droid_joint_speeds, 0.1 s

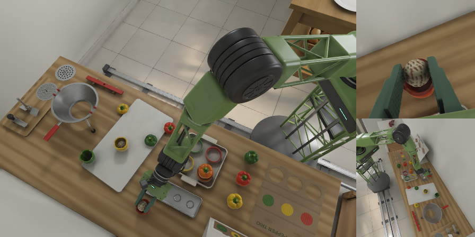R joints -10 64 100 143 43 11, 1016 272 70, 65 53 -55, 63 -77 0, 36. Torso joints 870. Base. Camera 908 403 1055, -11 -43 -90, -97 24 1

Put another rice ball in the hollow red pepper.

[0.01, 0.00, -0.02, -0.03, -0.02, 0.03, 0.55, 0.000, 0.000, 0.000, 0.00]
